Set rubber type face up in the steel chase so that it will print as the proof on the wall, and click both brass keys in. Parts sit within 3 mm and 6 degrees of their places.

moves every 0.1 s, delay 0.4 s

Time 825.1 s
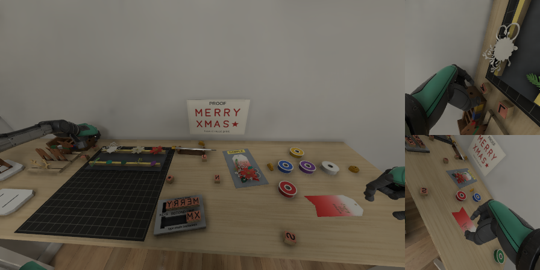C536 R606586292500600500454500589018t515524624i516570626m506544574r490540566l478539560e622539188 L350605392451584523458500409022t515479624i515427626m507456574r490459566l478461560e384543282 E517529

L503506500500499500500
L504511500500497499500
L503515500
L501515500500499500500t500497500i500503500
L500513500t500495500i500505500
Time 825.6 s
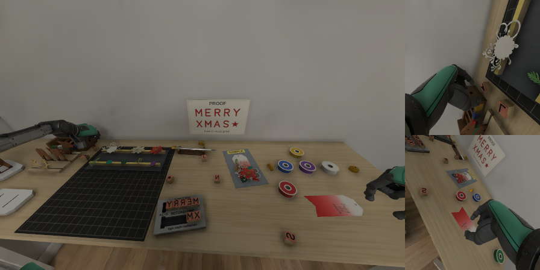C536 R606586292500600500454500589018t515524624i516570626m506544574r490540566l478539560e622539188 L350605392450584523458500409022t515479624i515427626m507456574r490459566l478461560e384543282 E517529

L500510500t500495500i500505500
Lt500496500i500506500
L501502500t500496500i500506500
Lt500496500i500506500
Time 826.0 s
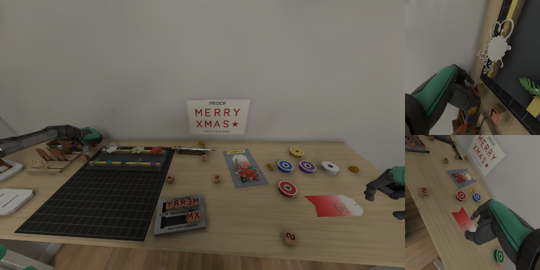C536 R606586292500600500454500589018t515524624i516570626m506544574r490540566l478539560e622539188 L351612392450584522460500408019t515477624i515430626m507456574r490459566l478461560e385544284 E517529

Lt500499500i500502499
Lt501495499i501506498m500500499l500500499
Lt501491498i501510497m500500497r500500497l501500497
L499499499t501488497i501511497
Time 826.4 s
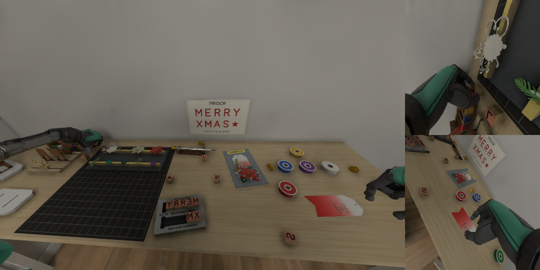C536 R606586292500600500454500589018t515524624i516570626m506544574r490540566l478539560e622539188 L352613392450584522460500408013t515473624i515434626m507456574r490459566l478461560e386545284 E517529

L499494499m500500497r500500497
L501488499i502511497m500500497r500500497l501499497
L508482495500501500500t501488497m500500497
L515479489500504500500m500500497r500500497
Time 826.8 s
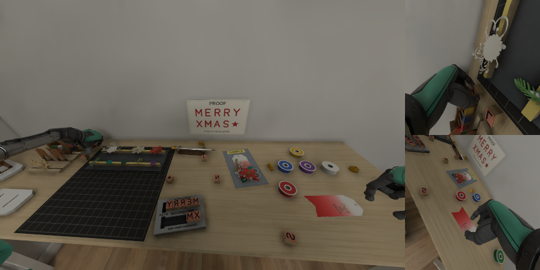C536 R606586292500600500454500589018t515524624i516570626m506544574r490540566l478539560e622539188 L352613392450584522460500408012t515473624i515436625m507456572r490459564l479461558e386545284 E517529

L526479480500511500500m500500497r500500497l500500498
L536480472499518500500
L543483465499525500500m500500497r500499497l500500498
L547486462498531500500e487501458
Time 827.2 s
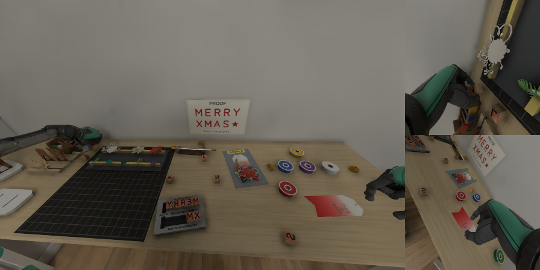C536 R606586292500600500454500589018t515524624i516570626m506544574r490540566l478539560e622539188 L353608390450584522459500409011t515472624i516436625m507456569r490459561l479460555e384543281 E517529

Re500502500 L549489461498534500500e491505462
L550492461498536501500m500499498r499499499l500499499e493506468
L550493461498536501500e495506474
L550495461498537500500e497506480
